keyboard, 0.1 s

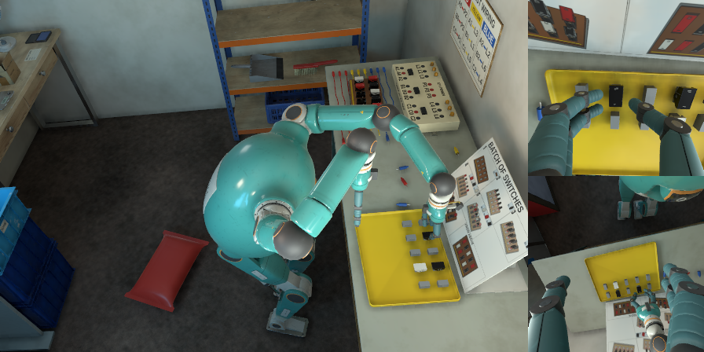R 150 1035 813, 0 100 0, 18 0 98, 126, tips 0 -75 146, 12 74 147, -12 74 147. L 412 1313 886, 0 100 0, 0 0 -100, 35, tips 0 27 146, 12 -26 146, -12 -26 147. Base. Camera 2188, -9 74 67, 99 12 0

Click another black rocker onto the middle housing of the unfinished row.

L> f2 x1
